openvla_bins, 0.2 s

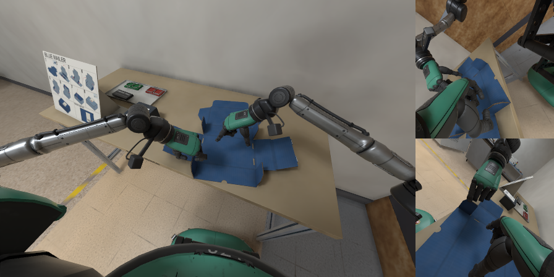R 90 10 513, 2 63 77, -98 -14 14, 70, tips 15 -12 123, 15 102 125, 6 43 74, -10 40 66, -22 39 59. L -57 73 483, 4 52 86, -99 -8 9, 13, tips 17 -27 106, 17 -67 107, 6 -43 74, -10 -40 66, -21 -39 60. Base. Head 10 45. Camera 1309, -2 -63 -77

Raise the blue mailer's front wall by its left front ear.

128 134 135 128 128 128 191 128 128 128 128 128 128 128 128 128 128 128 128 128 128 128 128 130 130 128 128 128 34 128 128 128 128 128 128 128 128 128 128 128 128 128 128 128 128 128 128 128 128
